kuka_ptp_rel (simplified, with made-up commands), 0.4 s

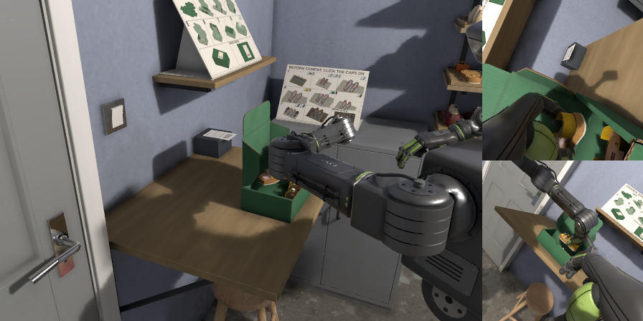R joints 63 99 -65 133 123 -35 -38, 348 -241 1053, 18 29 -94, 54 77 34, 72, tips 15 3 124, 24 90 126, 6 90 125, -10 40 66, -22 39 59. L joints 86 3 -91 75 30 -102 72, 607 40 1016, 17 46 -87, -94 -18 -28, 32, tips 11 -19 124, 24 -66 126, 7 -65 126, -10 -43 56, -22 -42 51. Torso joints 442. Base. Camera -251 703 1515, 79 -47 -41, -51 -86 1

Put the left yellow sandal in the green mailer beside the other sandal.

R: PTP_REL {A1 -0.11, A2 0.08, A3 -0.26, A4 0.01, A5 0.10, A6 0.24, A7 -0.38}
R: GRIP(72.1)
L: PTP_REL {A1 -5.33, A2 -0.33, A3 -2.63, A4 -4.76, A5 -3.85, A6 5.73, A7 2.03}
L: GRIP(16.1)
L: SET_thumb({thumb_x -0.1, thumb_y 1.0, thumb_z 0.9})
SET_torso({t1 1.4})
